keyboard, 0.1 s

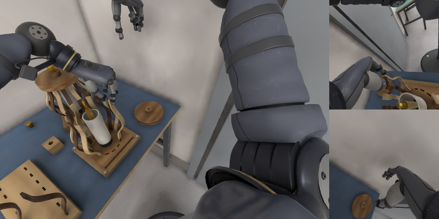R -124 186 553, 0 100 0, 53 0 85, 72, tips 15 3 125, 24 90 126, 7 90 125, -10 40 66, -21 39 59. L -174 321 337, 9 100 1, -100 9 -4, 0, tips 17 -39 124, 20 -53 126, 6 -45 63, -10 -43 56, -22 -42 51. Base. Camera 569, 0 73 68, 100 0 0

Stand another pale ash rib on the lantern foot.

-
